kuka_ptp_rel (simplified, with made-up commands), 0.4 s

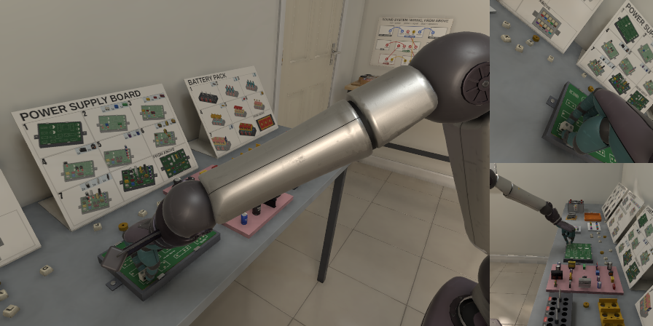R joints -31 33 11 87 -56 38 76, 577 328 821, 9 -1 -100, 100 2 9, 1, tips 15 35 124, 16 57 125, 7 45 63, -10 43 56, -22 41 51. Torso joints 482. Base. Camera 182 514 1251, 58 -68 -45, -76 -65 2

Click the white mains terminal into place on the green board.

PTP_REL {A1 -0.16, A2 0.21, A3 -0.14, A4 -0.03, A5 -0.16, A6 -0.10, A7 0.27}
GRIP(0.0)
